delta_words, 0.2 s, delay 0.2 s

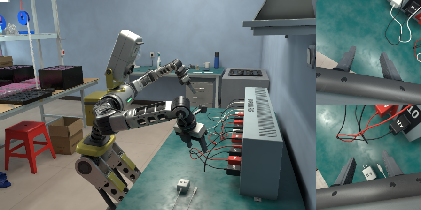R 139 439 963, 32 87 38, 76 0 -65, 58. L 224 399 1754, 55 84 2, 3 0 -100, 54. Base. Camera 605, -1 27 96, 100 3 0

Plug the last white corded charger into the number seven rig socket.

R left 57 down 57 near 55 ccw 18 L right 0 B500500500
